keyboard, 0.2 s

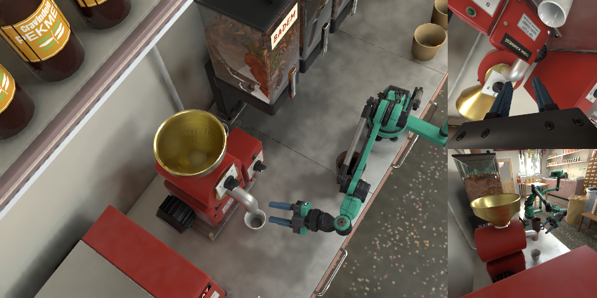R -36 1130 358, -93 22 30, -8 66 -75, 31. Camera 1332, -13 89 43, 99 15 0

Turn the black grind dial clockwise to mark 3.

> a9 r24 w1 i7 e5 j2
